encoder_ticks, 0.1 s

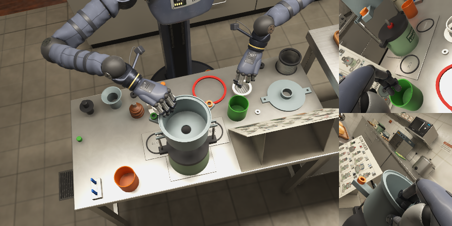R joints 59 69 -49 117 85 -45 1, 540 -207 323, 29 28 -91, 67 62 40, 0, tips 16 39 123, 22 54 125, 5 48 124, -12 47 121, -27 56 109. L joints 84 56 -96 129 61 -51 33, 436 114 171, 0 0 -100, -67 74 0, 38, tips 15 -20 124, 24 -73 125, 6 -73 125, -10 -40 66, -21 -39 60. Torso joints 691. Base. Camera 1023 -286 1178, -47 7 -88, 32 94 -9
2724,2831,1496,3376,3018,1536,2060,0,16,39,123,22,54,125,5,48,124,-12,47,121,-27,56,109,3000,2690,951,3510,2738,1472,2427,38,15,-20,124,24,-73,125,6,-73,125,-10,-40,66,-21,-39,60,691,0,0,2048

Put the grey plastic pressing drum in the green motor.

2687,2839,1487,3380,2999,1578,2051,0,15,76,102,19,30,113,5,42,121,-11,39,117,-27,55,109,3000,2691,951,3512,2737,1472,2428,39,15,-19,124,24,-73,125,6,-73,125,-10,-40,65,-22,-39,59,691,0,0,2048
